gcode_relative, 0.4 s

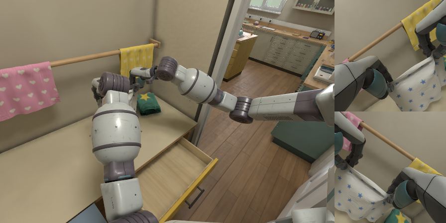R 832 -96 1052, 32 3 -95, 95 5 32, 0, tips 20 52 152, 30 68 155, 5 65 153. L 837 92 1055, 31 -4 -95, -94 12 -31, 0, tips 22 -52 151, 28 -72 154, 6 -69 153. Base. Camera 225 414 1526, 46 -64 -61, -75 -65 12

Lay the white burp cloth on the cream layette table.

T1 G91 G1 X13.0 Y-1.7 Z-22.8 A-0.1 B1.1 C0.0 S0.0
T2 G91 G1 X12.5 Y-3.2 Z-23.2 A0.0 B1.0 C-0.1 S0.0
